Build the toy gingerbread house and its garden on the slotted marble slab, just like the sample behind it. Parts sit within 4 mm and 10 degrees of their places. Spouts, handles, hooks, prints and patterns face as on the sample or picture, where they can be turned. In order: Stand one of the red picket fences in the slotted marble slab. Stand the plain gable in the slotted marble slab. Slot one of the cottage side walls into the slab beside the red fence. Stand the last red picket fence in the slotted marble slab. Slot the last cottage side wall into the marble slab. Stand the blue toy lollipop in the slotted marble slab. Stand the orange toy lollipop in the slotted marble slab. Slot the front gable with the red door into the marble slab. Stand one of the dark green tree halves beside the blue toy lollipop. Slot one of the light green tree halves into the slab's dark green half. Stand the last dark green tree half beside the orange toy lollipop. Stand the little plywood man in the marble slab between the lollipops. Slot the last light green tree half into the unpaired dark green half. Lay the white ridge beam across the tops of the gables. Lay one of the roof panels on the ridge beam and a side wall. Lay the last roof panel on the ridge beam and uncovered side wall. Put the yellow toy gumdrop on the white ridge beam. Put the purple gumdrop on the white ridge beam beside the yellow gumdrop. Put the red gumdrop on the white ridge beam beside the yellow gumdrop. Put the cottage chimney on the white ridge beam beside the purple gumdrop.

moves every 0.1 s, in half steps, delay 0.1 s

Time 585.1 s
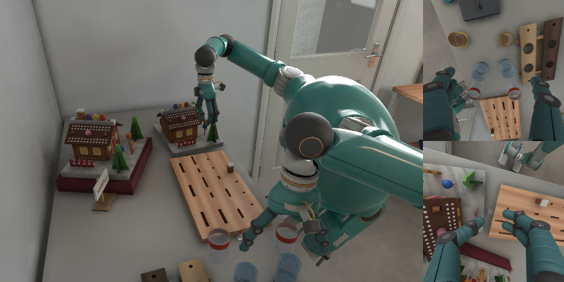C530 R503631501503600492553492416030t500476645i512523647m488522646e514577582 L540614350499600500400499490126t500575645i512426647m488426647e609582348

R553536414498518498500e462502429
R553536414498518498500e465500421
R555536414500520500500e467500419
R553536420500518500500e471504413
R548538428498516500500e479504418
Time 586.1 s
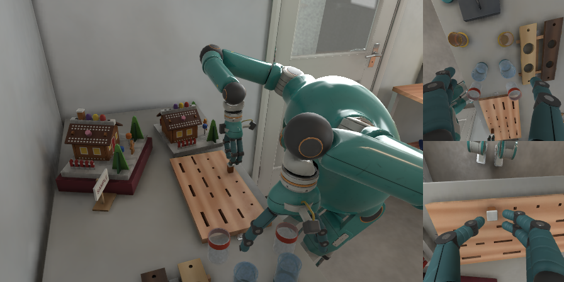C530 R522647472502600491533491406030t500476645i512523647m488522646e502580550 L540614350499600501400499490126t500575645i512426647m488426647e609582348

hold
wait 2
R500510502
R500520502502502498500
R500524502
R500520500
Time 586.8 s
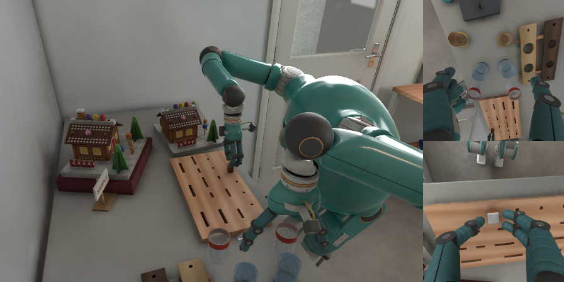C530 R522651473503600492533491406030t500476645i512523647m488522646e502582550 L540614350499600501400499490126t500575645i512426647m488426647e609582348

R500512500
hold
hold
Rt500504500i500496500m500496500
Ri500495500
Rt500504500i500495500m500496500
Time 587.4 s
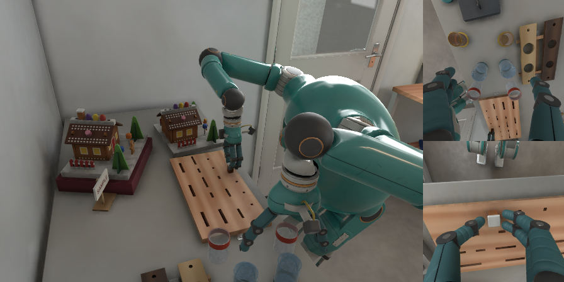C530 R522652473502600492533491406024t500479645i512520647m488520646e501583550 L540614350499600501400499490126t500575645i512426647m488426647e609582348

Rt500504500i500495500m500496500
Rt500504500i500495500m500496500
Rt500504500i500495500m500496500
Rt500501500i500499500m500499500
Rt500504498i500497498m500497499
Rt500508497i500494497m500495498
Ri500493497m500494497
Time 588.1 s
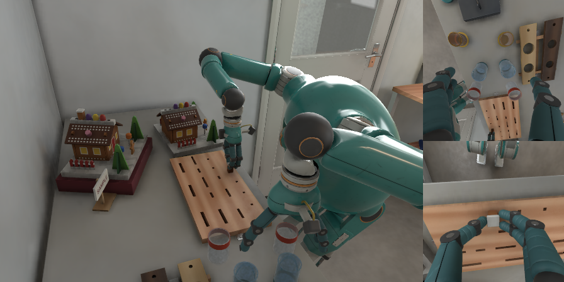C530 R522652473502600492533491406019t500481645i512517647m488517647e501583550 L540614350499600501400499490126t500575645i512426647m488426647e609582348

R500498500t500509497m500494498
R500488500
R498474502
R482462519
R463454537500498500500
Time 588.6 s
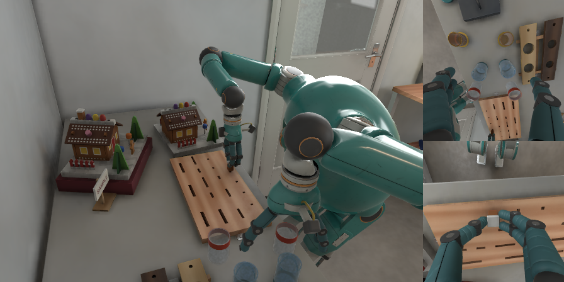C530 R521647474502600492533491406017t500482645i512517646m488517646e502581552 L540614350499600501400499490126t500575645i512426647m488426647e609582348

R445450556498496500500
R434450567500496500500
R430452570500496500500e528486575
R430454572500494500500e530486569
R428454572e529490559
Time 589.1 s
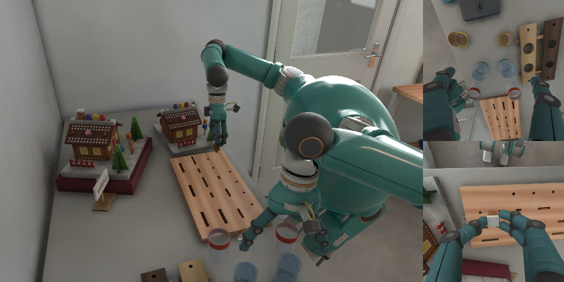C530 R505635490503600490536490407017t500482645i512517646m488517646e509577572 L540614350499600501400499490126t500575645i512426647m488426647e609582348

R428456572502496500500e526492548
R428456572502494500500
R428454572
R427456574500496500500
R427456574500496500500
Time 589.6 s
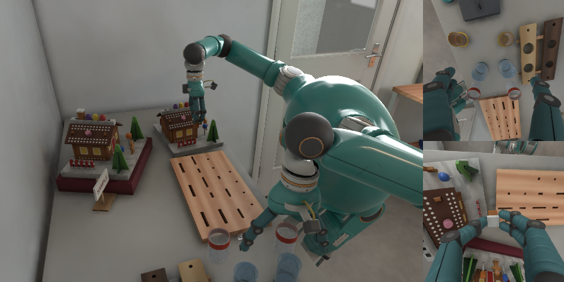C530 R484621511504599490540490409017t500482645i512517646m488517646e515576583 L540614350499600501400499490126t500575645i512426647m488426647e609582348

R427458574502494500500
R425462574
R428472570500496502500e502496500
R436486563500496500500e502496498
R458506545502496500500
